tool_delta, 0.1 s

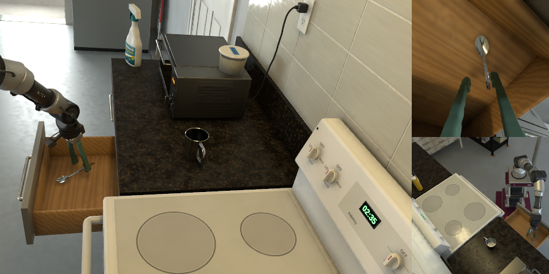R -328 962 1160, 13 97 18, -83 1 56, 50. Camera 1011, 8 56 83, 99 -14 0

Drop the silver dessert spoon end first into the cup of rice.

R526507492500519501500
